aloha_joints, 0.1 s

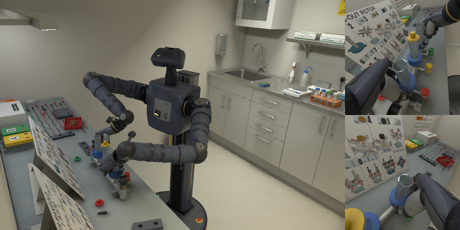R joints 112 13 -114 112 -101 101 2, 500 -84 104, 40 7 -91, 17 -99 0, 33, tips 16 14 124, 15 80 125, 7 45 62, -10 42 56, -22 41 51. L joints 73 33 -61 72 107 -82 -24, 569 112 104, -38 -16 -91, -40 91 0, 32, tips 16 -14 124, 14 -79 125, 6 -45 63, -10 -41 56, -22 -42 51. Torso joints 637. Base. Camera 1217 929 793, -73 -57 -38, -63 78 4
[1.269, 0.578, -1.058, 1.253, 1.871, -1.434, -0.410, 0.34, 0.016, -0.014, 0.124, 0.014, -0.079, 0.125, 0.006, -0.045, 0.063, -0.010, -0.041, 0.056, -0.022, -0.042, 0.051, 1.955, 0.228, -1.995, 1.951, -1.756, 1.760, 0.043, 0.34, 0.016, 0.014, 0.124, 0.015, 0.080, 0.125, 0.007, 0.045, 0.062, -0.010, 0.042, 0.056, -0.022, 0.041, 0.051, 0.637, 0.000, 0.000, 0.000]

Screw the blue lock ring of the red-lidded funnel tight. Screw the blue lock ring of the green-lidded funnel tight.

[1.327, 0.445, -1.078, 1.030, 1.923, -1.641, -0.703, 0.18, 0.015, -0.031, 0.121, 0.017, -0.061, 0.122, 0.006, -0.045, 0.062, -0.011, -0.043, 0.055, -0.021, -0.041, 0.051, 1.936, 0.140, -1.988, 1.793, -1.577, 1.847, 0.223, 0.18, 0.016, 0.031, 0.122, 0.016, 0.061, 0.123, 0.007, 0.045, 0.062, -0.010, 0.043, 0.055, -0.022, 0.042, 0.051, 0.636, 0.000, 0.000, 0.000]
